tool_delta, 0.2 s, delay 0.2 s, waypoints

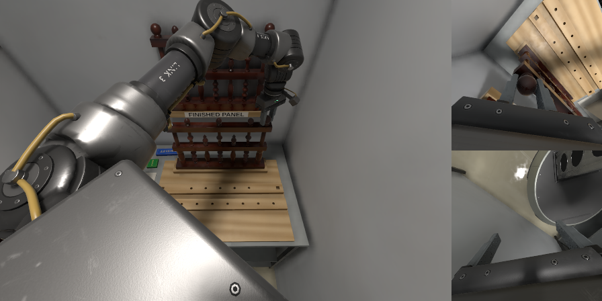R 206 987 -297, -1 100 2, -77 -2 64, 110. L 167 490 574, 0 100 0, -83 0 -56, 34. Base. Head 39 50. Camera 1609, 0 77 64, 100 0 0

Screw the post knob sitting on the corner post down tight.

R500500500 L500500500500500442510 B501500500 E495500
